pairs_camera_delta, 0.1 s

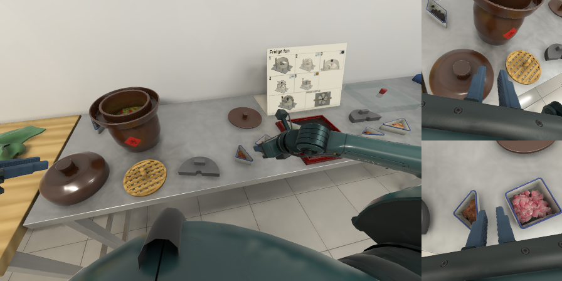R 176 24 587, -32 13 94, 87 -36 35, 16. L -415 56 389, 30 -10 95, 92 28 -26, 21. Base. Camera 508, 0 -69 -72

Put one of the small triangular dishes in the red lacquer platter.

R: position x=-23 y=+10 z=-10 rotation rx=-1.0 ry=+2.4 rz=+1.8 | L: position x=+0 y=+0 z=+0 | base forward=+0 left=+0 turn_left=+0.0
